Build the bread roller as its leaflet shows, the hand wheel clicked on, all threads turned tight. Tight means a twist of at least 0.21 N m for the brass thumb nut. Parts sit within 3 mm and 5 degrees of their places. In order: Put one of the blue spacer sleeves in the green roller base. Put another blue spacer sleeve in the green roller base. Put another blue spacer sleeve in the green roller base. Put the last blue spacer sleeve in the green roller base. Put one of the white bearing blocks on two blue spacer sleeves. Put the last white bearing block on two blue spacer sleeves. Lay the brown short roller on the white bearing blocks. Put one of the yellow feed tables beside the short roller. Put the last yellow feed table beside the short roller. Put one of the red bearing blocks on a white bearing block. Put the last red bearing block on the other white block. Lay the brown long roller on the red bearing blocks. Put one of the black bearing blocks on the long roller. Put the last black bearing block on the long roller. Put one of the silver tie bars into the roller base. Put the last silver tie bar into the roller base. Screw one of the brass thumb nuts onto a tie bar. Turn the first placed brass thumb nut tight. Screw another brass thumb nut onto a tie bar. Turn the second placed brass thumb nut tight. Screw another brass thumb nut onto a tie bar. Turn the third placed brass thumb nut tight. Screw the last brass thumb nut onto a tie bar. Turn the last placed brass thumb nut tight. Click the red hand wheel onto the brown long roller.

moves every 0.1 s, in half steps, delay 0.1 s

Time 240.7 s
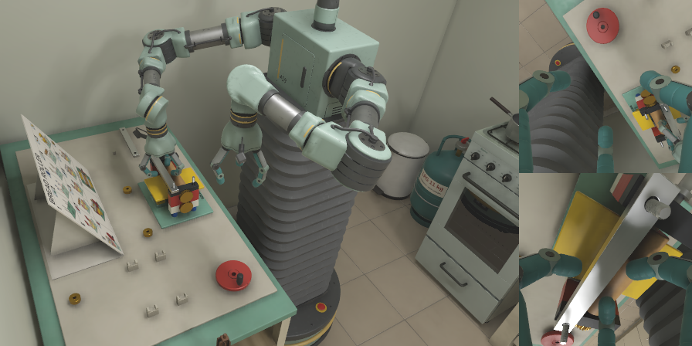C539 R448727517512599502587489549047t500468633i527516632m473516632e436654585 L503670453500600500413500451078t500547646i540476647m459477647e559623412

R502490501
R502468501m499500500
R499444506
R489424526
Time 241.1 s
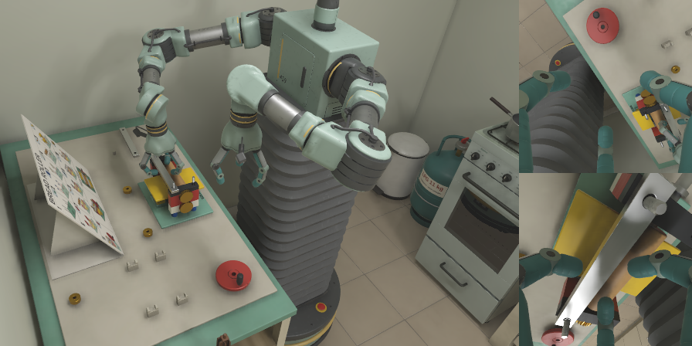C539 R448722517511599502587489549048t500468633i527516633m473516633e436651585 L503670453500600500413500451078t500547646i540476647m459477647e559623412

R475424548499500502500
R457440579
R443462601498500504500
R436478615500500504500
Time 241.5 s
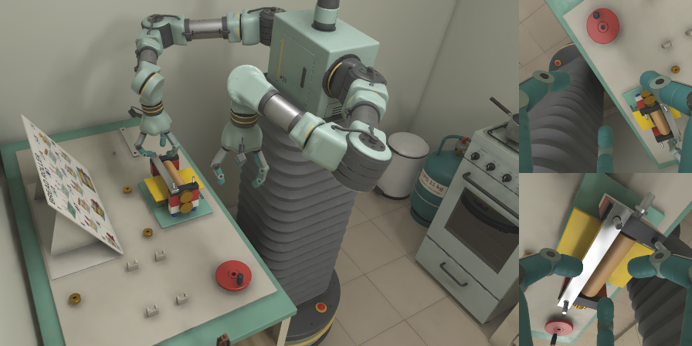C539 R439711531510600501587491549048t500468633i527516633m472516632e434643598 L503670453500600500413500451078t500547646i540476647m459477647e559623412

R434484619500500504500
R433488616500500504500
R433492616
R434498615500502504500
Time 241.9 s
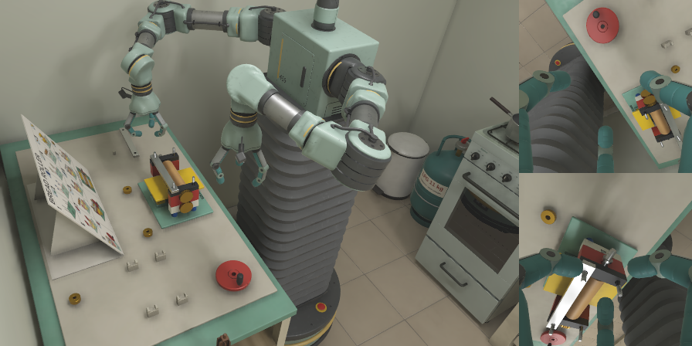C539 R428709549507600500587493549048t500468633i527516633m472516632e437640618 L503670453500600500413500451078t500547646i540476647m459477647e559623412

R436508615500502504500
R438526612500500504500
R440546607500500504500
R445564598500500504500
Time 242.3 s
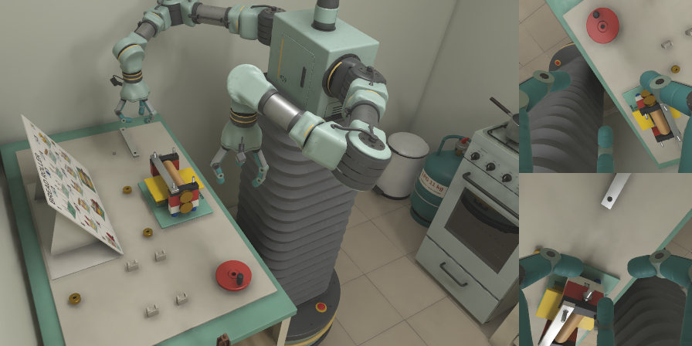C539 R415715571505600500588496548048t500468633i527516633m472516632e442640632 L503670453500600500413500451078t500547646i540476647m459477647e559623412

R448576592499500506500
R451584587499500506500
R452588583501502507500
R458588577
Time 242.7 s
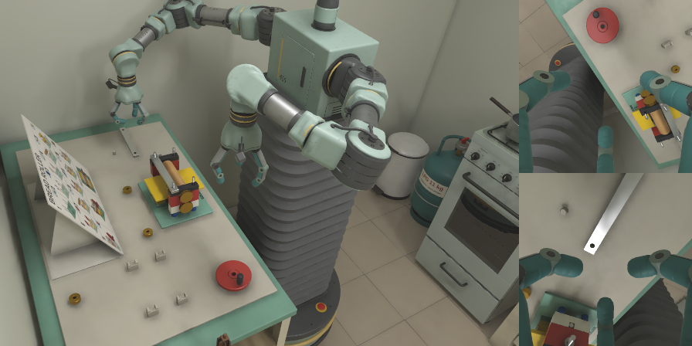C539 R406729585502600499588498548048t500468633i527516633m472516632e446646638 L503670453500600500413500451078t500547646i540476647m459477647e559623412

R464584565500500504500
R479572541
R491554518
R500530504
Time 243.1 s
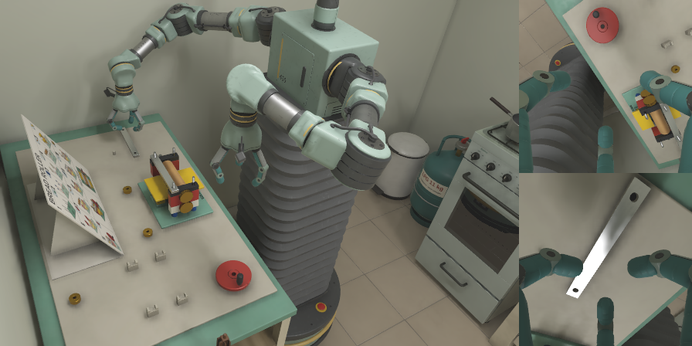C539 R401744594501600499588499548048t500468633i527516633m472516632e447652638 L503670453500600500413500451078t500547646i540476647m459477647e559623412

hold
hold
hold
hold
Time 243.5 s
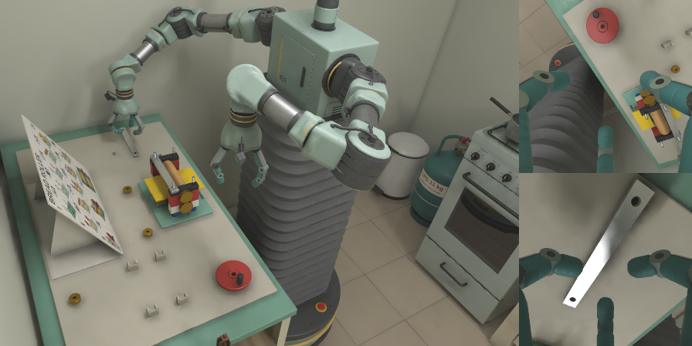C539 R401745594501600499588500548048t500468633i527516633m472516632e447653638 L503670453500600500413500451078t500547646i540476647m459477647e559623412

hold
R504496497
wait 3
R504512497
R505530496501502503500
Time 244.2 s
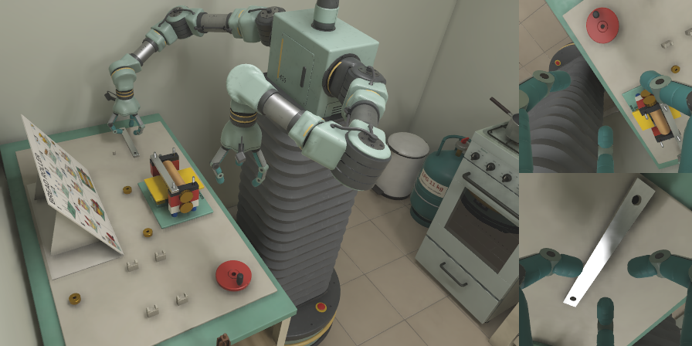C539 R401745594501600499588500548048t500468633i527516633m472516632e447653637 L503670453500600500413500451078t500547646i540476647m459477647e559623412

R505546496
R505550496
R503544499
R504536497
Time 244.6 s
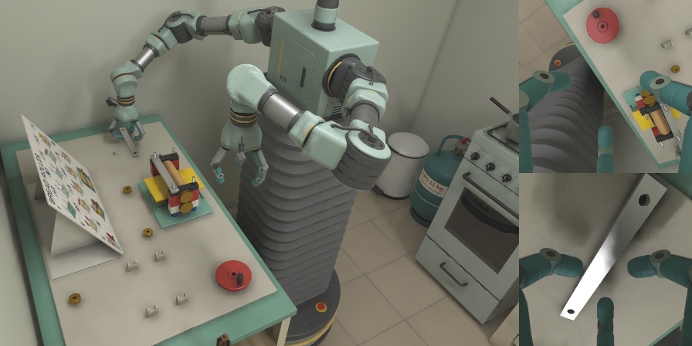C539 R401754593500600500588500547048t500468633i527516633m472516632e446658634 L503670453500600500413500451078t500547646i540476647m459477647e559623412

R504520502
hold
hold
Rt500504500i497498500m504498500
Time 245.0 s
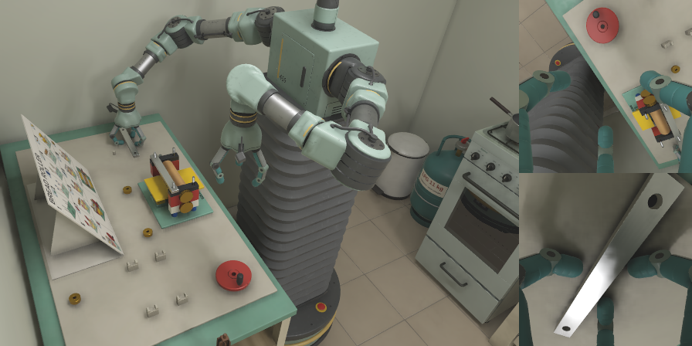C539 R401757593500600500588500547047t500468633i527516632m472516632e446660633 L503670453500600500413500451078t500547646i540476647m459477647e559623412

Ri496498500
R503498499i496498500m504498500
Rt500505500i496498500m504498500
Rt500506500i496498500m504498500
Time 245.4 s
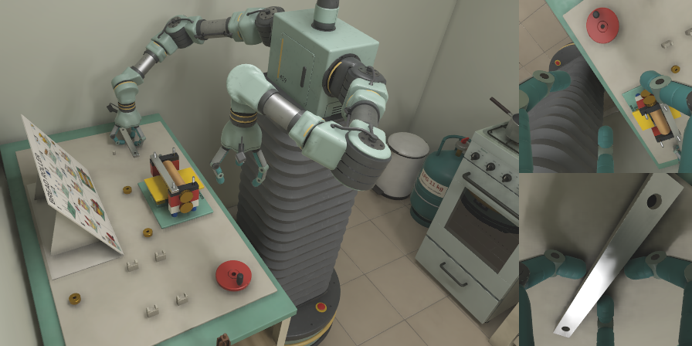C539 R401757593499600500588500547039t500472633i524514632m476514632e446660633 L503670453500600500413500451078t500547646i540476647m459477647e559623412

Ri496498500m504498500
Rt500503500i496498500m504498500
Rt500498500i501500500m504497500
Ri501500500m504497500
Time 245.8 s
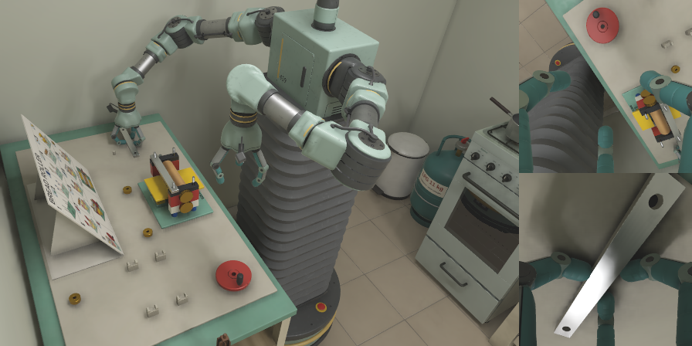C539 R401757593499600500588501547030t500476633i520512632m481512632e446660633 L503670453500600500413500451078t500547646i540476647m459477647e559623412

Rm504497500
Rt500503499i497498499m501499499
Rt500508497i492495496m505496496
Rt500511495i488493493m509494493
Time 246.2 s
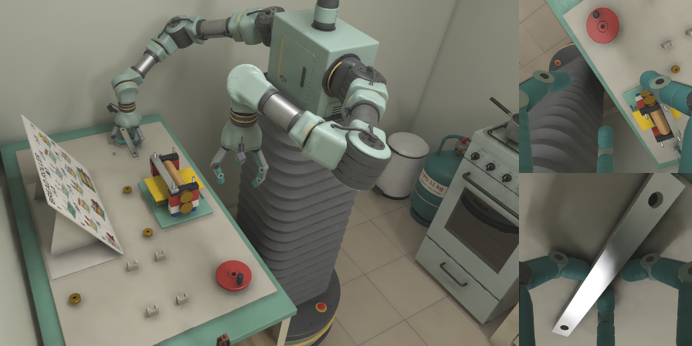C539 R401757593500600500588500547027t500476632i518511632m484510632e446660633 L503670453500600500413500451078t500547646i540476647m459477647e559623412

Rm509493493
Rt500511495i492492495m508492494
Ri496492497
Rt500510495m504491496
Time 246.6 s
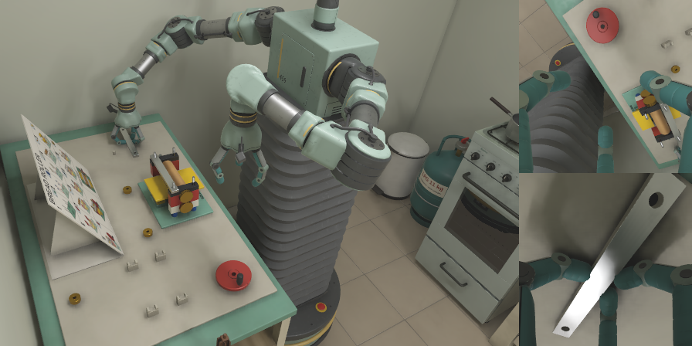C539 R401757593499600500588501547020t500477633i512510630m489510630e446660633 L503670453500600500413500451078t500547646i540476647m459477647e559623412

Ri498492497m503491496
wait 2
R502476501t500511494i499491497m502490496
R503452499
R504428497500498500500
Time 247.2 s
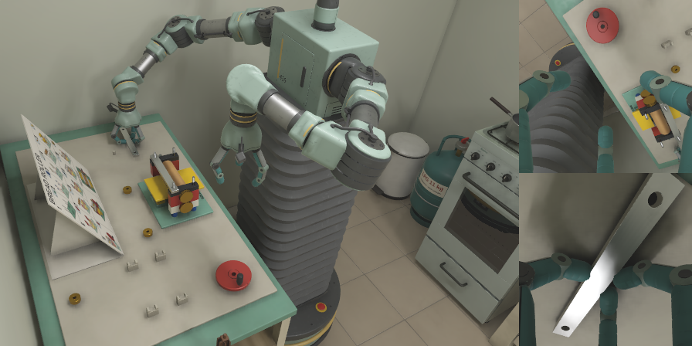C539 R401752593500600500588501547020t500477633i512510630m489510630e446658634 L503670453500600500413500451078t500547646i540476647m459477647e559623412

R509420491500490500500
R521424473500466500500
R534434452500442500500t500511493i500490497m501489496
R542444436500424500500t500510494i494493495m506493494
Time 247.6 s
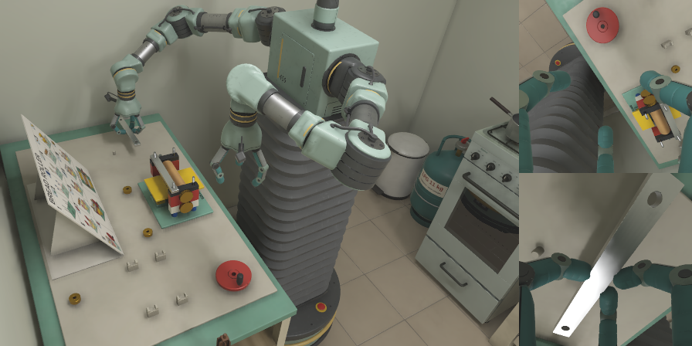C539 R405740587499600500575501567020t500476633i512510630m489510630e446651637 L503670453500600500413500451078t500547646i540476647m459477647e559623412

R545450431502418501500e482470477
R547454430502416501500e478470468
R547454430500416500500
R548454433501416498500
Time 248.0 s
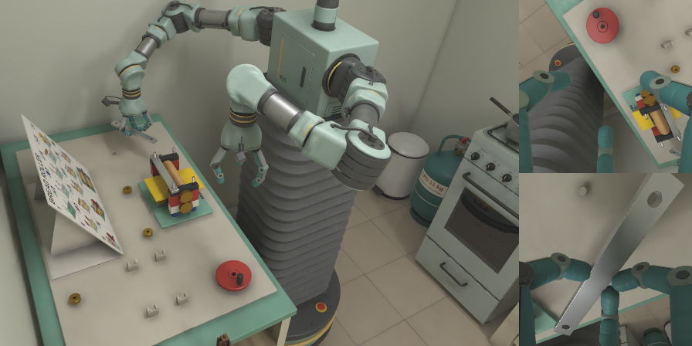C539 R412733576499600500537500593017t500476633i509510629m492510628e443646634 L503670453500600500413500451078t500547646i540476647m459477647e559623412

R548454433501416498500i498494497m502493497
R548454433500416500500
R547454432500416500500
R547454432500416500500
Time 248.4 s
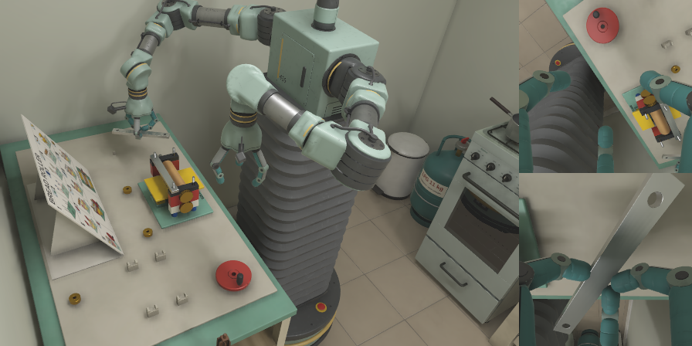C539 R421725564499600500486500599017t500476633i508510628m492510628e440641628 L503670453500600500413500451078t500547646i540476647m459477647e559623412

R547454432501416498500
R548456433501416498500
R549458431500416500500
R553462433500416500500
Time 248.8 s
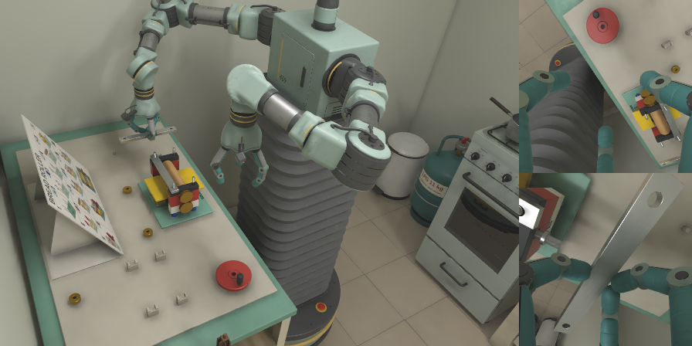C539 R430717550499600500433499574017t500476633i508510628m492510628e437636618 L503670453500600500413500451078t500547646i540476647m459477647e559623412

R555466434500416500500
R558472435501416498500
R560478436501416498500
R563484438501416498500
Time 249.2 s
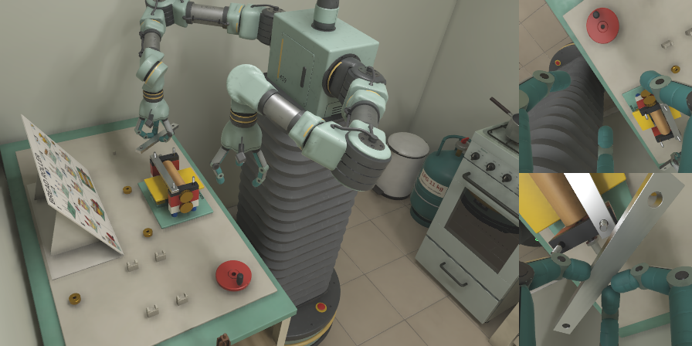C539 R439713540499600500407499536017t500476633i508510628m492510628e434631606 L503670453500600500413500451078t500547646i540476647m459477647e559623412

R566490437500416500500
R568494438500416500500
R570496439500418500500
R568500443501420498500
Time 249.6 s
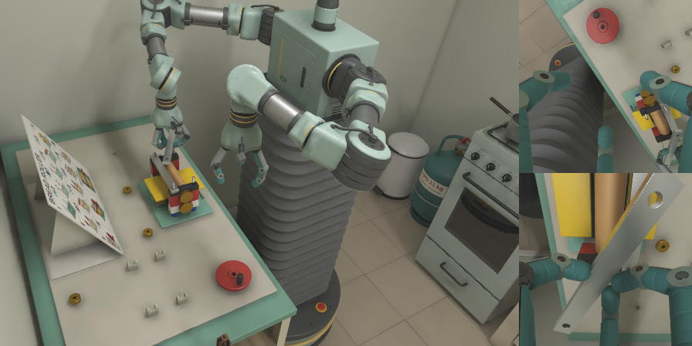C539 R452712527499600501402499478017t500476633i508510628m492510628e434628592 L503670453500600500413500451078t500547646i540476647m459477647e559623412

R563506447501428498500
R543520464500448500500
R523530482500472500500
R508526497
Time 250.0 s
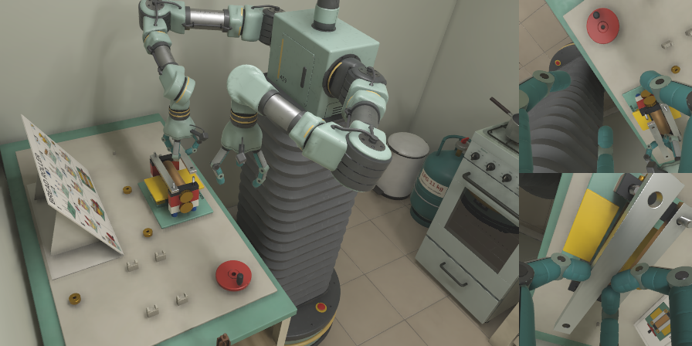C539 R459716520499600501413500451017t500476633i508510628m492510628e435629580 L503670452500600500413500451078t500547646i540476647m459477647e559623412

R504512502498498499500
hold
hold
hold
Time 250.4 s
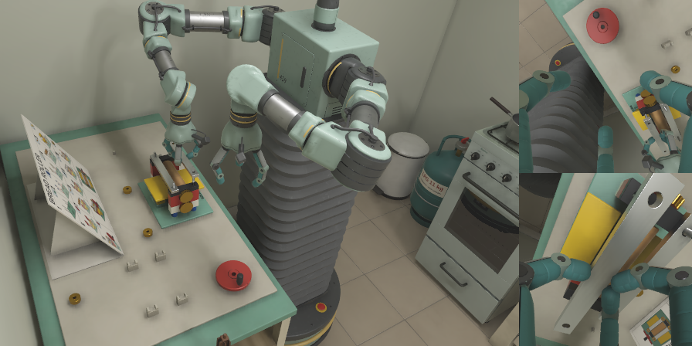C539 R459717520499600500413500450017t500476633i508510628m492510628e435630580 L503670453500600500413500451078t500547646i540476647m459477647e559623412

hold
hold
R500498504
hold
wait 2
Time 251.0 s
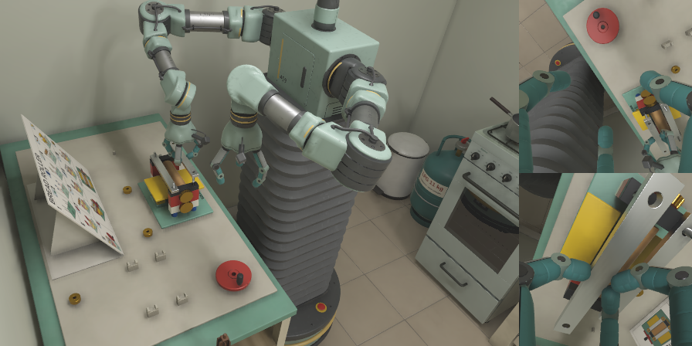C539 R459717521499600500413500450017t500476633i508510628m492510628e435630580 L503670453500600500413500451078t500547646i540476647m459477647e559623412

R501498503
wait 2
R503500504501500503500
R503504504499500506500
R503508504498500508500
R503510504499500506500
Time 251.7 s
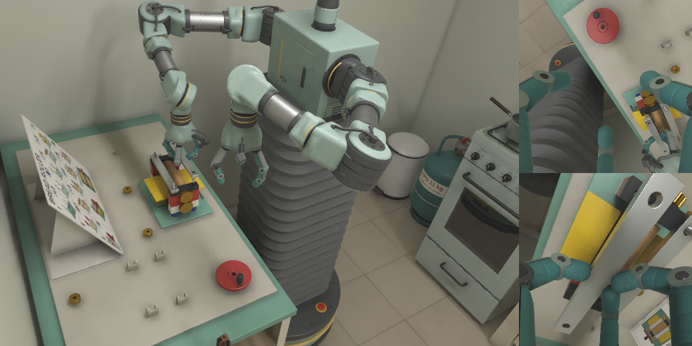C539 R459718521497600500413497450017t500476633i508510628m492510628e435631579 L503670453500600500413500451078t500547646i540476647m459477647e559623412

R503510504500500504500
R501510503
R501510503
R501510503
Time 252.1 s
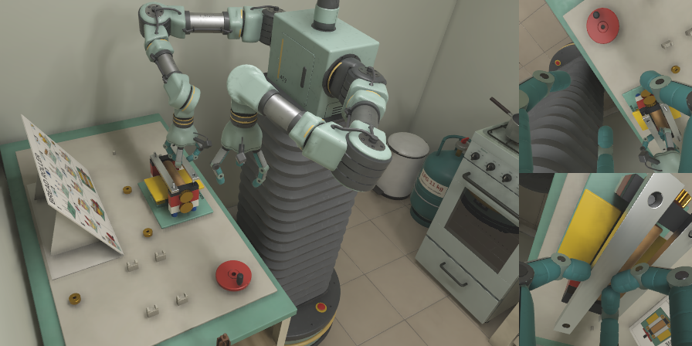C539 R459721521495600500413496450017t500476633i508510628m492510628e435632578 L503670453500600500413500451078t500547646i540476647m459477647e559623412

R502510501
R502510501
R501510503
R501510503
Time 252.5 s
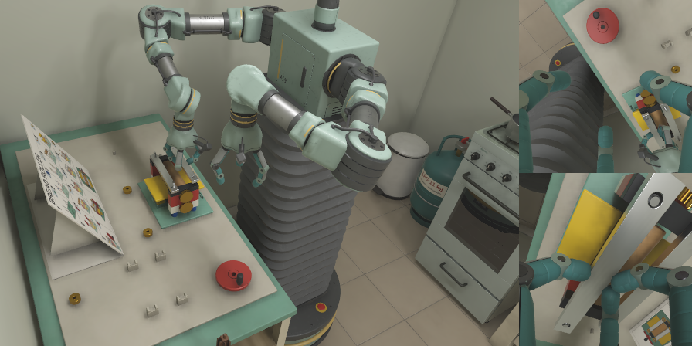C539 R459723521495600500413495450017t500476633i508510628m492510628e435634578 L503670453500600500413500451078t500547646i540476647m459477647e559623412

R501512503
R501512503
R503510504
R501496503
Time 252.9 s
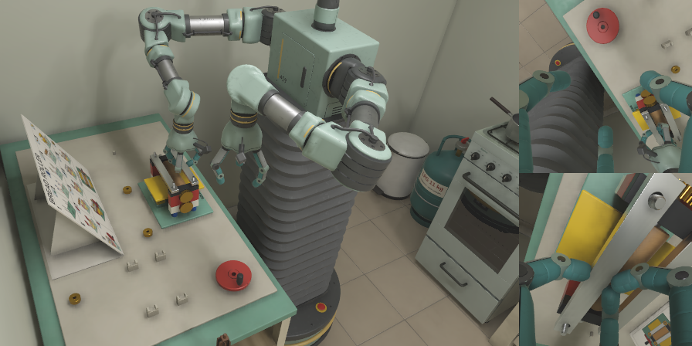C539 R459725521495600500413495450017t500476632i508510628m493510628e435635578 L503670453500600500413500451078t500547646i540476647m459477647e559623412

hold
hold
hold
hold
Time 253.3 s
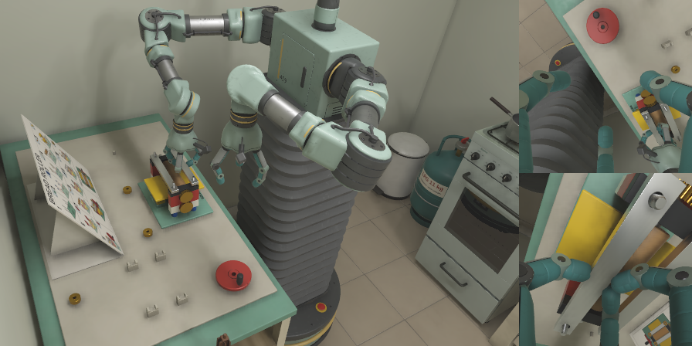C539 R459725521495600500413496450017t500477632i508510628m493510628e435635578 L503670452500600500413500451078t500547646i540476647m459477647e559623412

hold
hold
R503498504
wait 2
R499498502
hold
R500498500
R504498500
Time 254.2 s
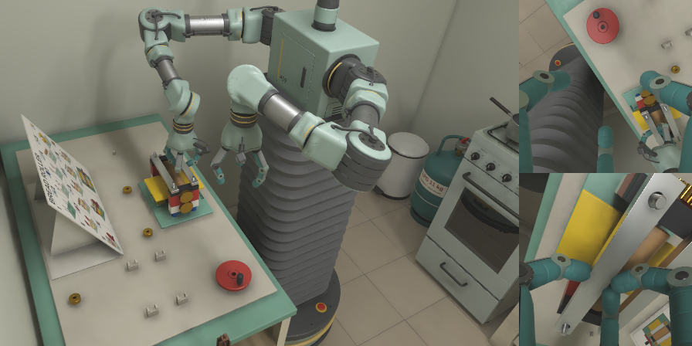C539 R459725521495600500413495450017t500477632i508510628m493510628e435635578 L503670453500600500413500451078t500547646i540476647m459477647e559623412

hold
R504498502
R501500503
R501502503
R501506503
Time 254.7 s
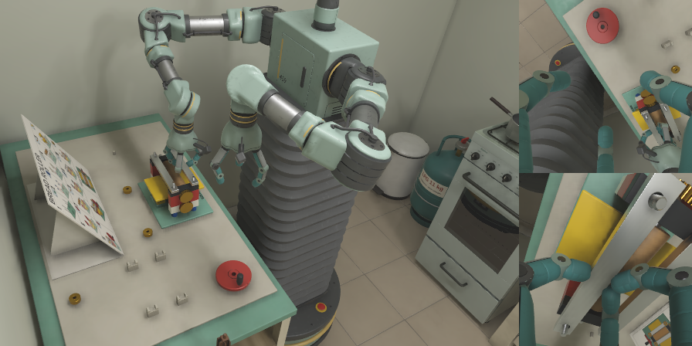C539 R459725521495600500413495450017t500477632i508510628m493510628e435635578 L503670453500600500413500451078t500547646i540476647m459477647e559623412

R501506503
R501506503
R501504503
hold
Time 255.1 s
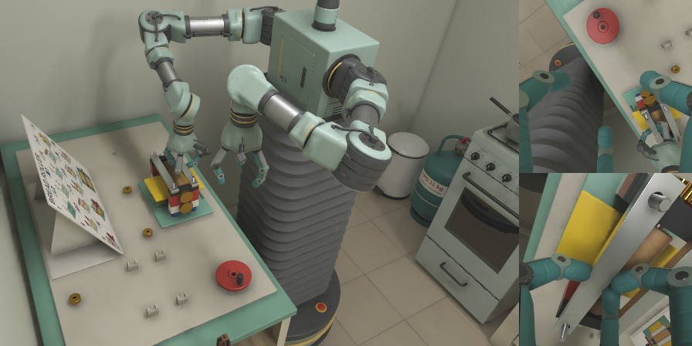C539 R459727521495600500413495450017t500477632i508510628m493510628e435636578 L503670453500600500413500451078t500547646i540476647m459477647e559623412

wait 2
Rt500507497i499496498m501496498
Rt500502500i500499500m500499500
Rt500499500i501501500m499500500
Rt500498499i502501500m498501500
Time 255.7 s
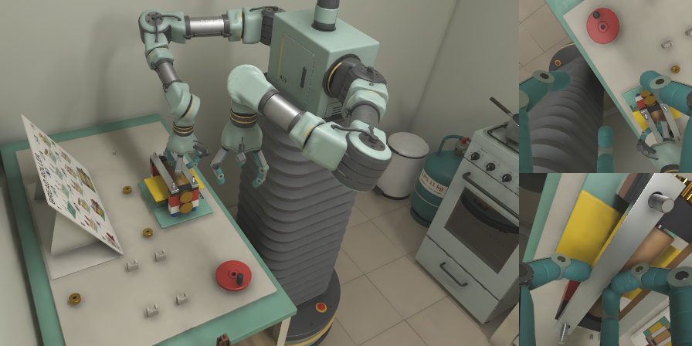C539 R459727521495600500413495450017t500476633i508510629m493510628e435636578 L503670453500600500413500451078t500547646i540476647m459477647e559623412

Rt500497499i504502500m496502500
Rt500495499i507503501m493504501
Rt500490503i514505503m485506503
Rt500495500i514504503m485504503
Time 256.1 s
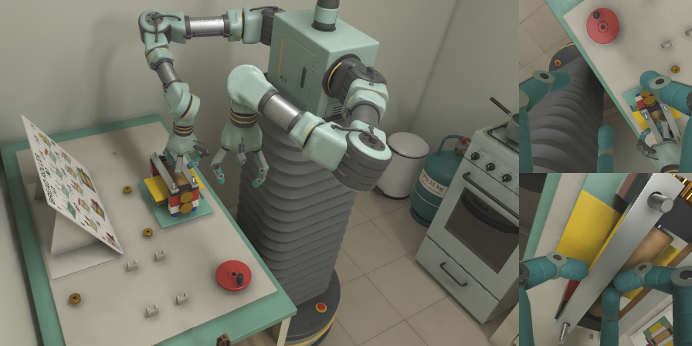C539 R459727521495600500413495450028t500471632i513513629m487513629e435636578 L503670453500600500413500451078t500547646i540476647m459477647e559623412

Ri511503503m488502503
Rt500501499
Rt500501500i503500501
Ri502500500
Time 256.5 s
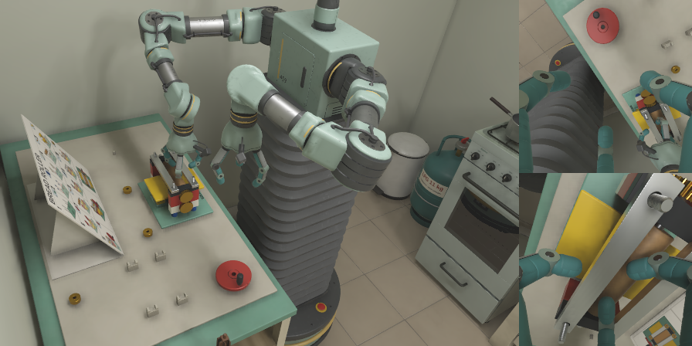C539 R459727521495600500413495450047t500467633i526516632m474516632e435636578 L503670453500600500413500451078t500547646i540476647m459477647e559623412

R504490502
R504468502i501500500m499500500
R502440501
R501410503
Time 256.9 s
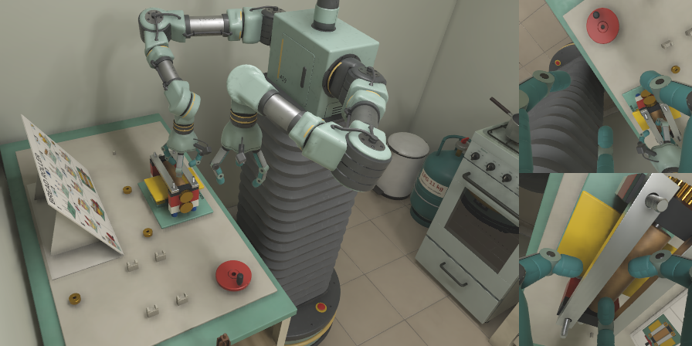C539 R459722521495600500413495450048t500468633i527516632m473516632e435633578 L503670453500600500413500451078t500547646i540476647m459477647e559623412

R501388503
R501374503
R501368503
R503370504
